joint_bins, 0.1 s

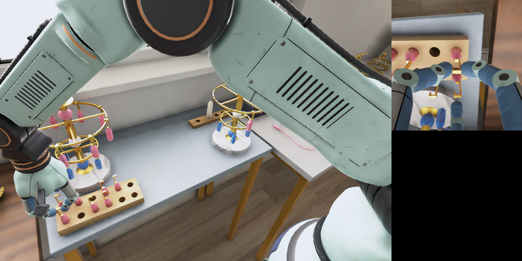R joints -47 49 77 -8 48 -4, 395 444 86, 1 0 -100, 56 83 1, 42, tips 0 -14 146, 12 7 147, -51 30 147. Torso joints 270. Base. Camera -16 363 574, 63 -46 -62, -54 -84 7

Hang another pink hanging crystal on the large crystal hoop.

127 125 129 129 132 128 74 128 128 128 128 128 128 128 128 128 128 128 128 128
